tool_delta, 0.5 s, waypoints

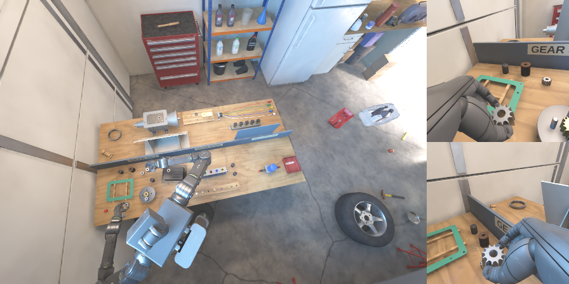R -461 1245 253, -46 75 -47, -72 0 70, 15, tips 13 20 104, 12 58 105, 6 37 53, -9 36 47, -19 35 43. L -599 1298 -6, 32 86 41, 80 -1 -61, 15, tips 13 -19 104, 12 -56 105, 6 -38 53, -8 -36 47, -18 -35 43. Base. Camera 1447, 4 93 37, 100 -4 0

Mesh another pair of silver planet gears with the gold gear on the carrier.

R500500500500500500486t501515496i503485496m500500500r500500500l500500500 L575509559475500542486t501486497i502514496m500500501r500500500l500500500
